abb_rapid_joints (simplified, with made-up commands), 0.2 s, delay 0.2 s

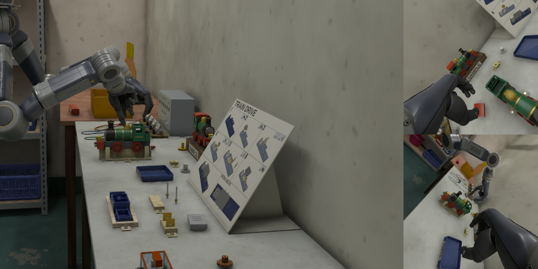R joints 65 37 -55 99 77 -88 -70, 469 -217 203, 30 14 -94, 21 96 20, 32, tips 14 14 124, 15 79 125, 6 43 74, -10 40 66, -21 39 60. L joints 18 37 -43 89 17 -80 8, 565 91 160, 2 7 -100, -94 35 1, 32, tips 15 -24 124, 24 -70 126, 6 -70 125, -10 -41 65, -21 -39 59. Torso joints 652. Base. Camera 256 -1803 517, 28 94 -22, 96 -27 5
T_ROB_R: MoveAbsJ [65.4,37.2,-55.4,98.8,76.9,-87.6,-70.4], v10, fine, tool0;
T_ROB_R: g_MoveTo 31.7;
T_ROB_R: Set_thumb [14.5,14.5,124.2];
T_ROB_R: Set_index [15.5,78.9,124.8];
T_ROB_R: Set_middle [6.2,43.5,74.1];
T_ROB_R: Set_ring [-9.7,40.0,66.0];
T_ROB_R: Set_little [-20.9,39.3,59.7];
T_ROB_L: MoveAbsJ [18.1,37.1,-43.5,89.4,17.1,-79.8,8.4], v10, fine, tool0;
T_ROB_L: g_MoveTo 31.7;
T_ROB_L: Set_thumb [14.6,-23.5,123.9];
T_ROB_L: Set_index [24.1,-70.3,125.6];
T_ROB_L: Set_middle [6.0,-70.3,125.2];
T_ROB_L: Set_ring [-9.7,-40.9,64.8];
T_ROB_L: Set_little [-21.4,-39.4,59.3];
Set_torso [652.4];
Set_base [0.0,0.0,0.0];

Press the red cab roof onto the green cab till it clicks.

T_ROB_R: MoveAbsJ [65.4,37.3,-55.4,98.8,77.0,-87.6,-70.4], v10, fine, tool0;
T_ROB_R: g_MoveTo 32.1;
T_ROB_R: Set_thumb [14.1,14.5,123.8];
T_ROB_R: Set_index [15.4,78.7,124.8];
T_ROB_R: Set_middle [6.2,43.5,74.2];
T_ROB_R: Set_ring [-9.7,39.9,65.9];
T_ROB_R: Set_little [-20.7,39.3,59.9];
T_ROB_L: MoveAbsJ [10.6,38.1,-42.5,78.6,-3.6,-83.3,40.8], v300, fine, tool0;
T_ROB_L: g_MoveTo 32.3;
T_ROB_L: Set_thumb [15.1,-23.2,124.0];
T_ROB_L: Set_middle [6.0,-70.1,125.1];
T_ROB_L: Set_ring [-9.7,-39.9,65.8];
T_ROB_L: Set_little [-21.1,-39.4,58.7];
Set_base [0.0,-0.1,0.0];
